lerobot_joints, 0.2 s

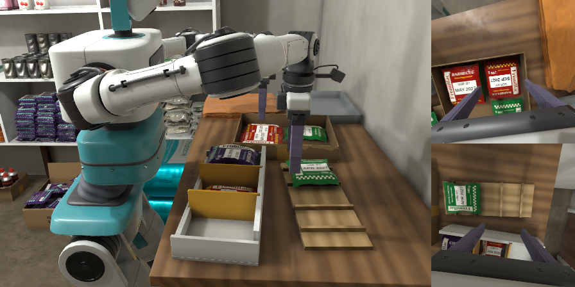R joints 110 30 -103 95 -73 85 70, 470 -120 168, 0 0 -100, -12 -99 0, 102. L joints 81 71 -78 95 87 -93 16, 452 422 100, 0 0 -100, 14 99 0, 122. Torso joints 350. Base. Camera 307 -918 560, -2 91 -40, 100 1 -3
{"right_j1.pos": 109.7, "right_j2.pos": 29.6, "right_j3.pos": -103.3, "right_j4.pos": 94.7, "right_j5.pos": -73.1, "right_j6.pos": 85.4, "right_j7.pos": 69.6, "right_grip.pos": 80, "left_j1.pos": 81.3, "left_j2.pos": 70.7, "left_j3.pos": -78.4, "left_j4.pos": 95.2, "left_j5.pos": 87.5, "left_j6.pos": -93.4, "left_j7.pos": 16.2, "left_grip.pos": 95, "t1.pos": 350.4, "forward.pos": 0.0, "left.pos": 0.0, "turn_left.pos": 0.0}

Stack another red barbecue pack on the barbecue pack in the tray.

{"right_j1.pos": 109.7, "right_j2.pos": 29.6, "right_j3.pos": -103.3, "right_j4.pos": 94.7, "right_j5.pos": -73.1, "right_j6.pos": 85.4, "right_j7.pos": 69.6, "right_grip.pos": 80, "left_j1.pos": 79.4, "left_j2.pos": 70.6, "left_j3.pos": -78.9, "left_j4.pos": 94.9, "left_j5.pos": 86.7, "left_j6.pos": -91.2, "left_j7.pos": 15.7, "left_grip.pos": 95, "t1.pos": 350.3, "forward.pos": -0.1, "left.pos": 0.0, "turn_left.pos": 0.0}
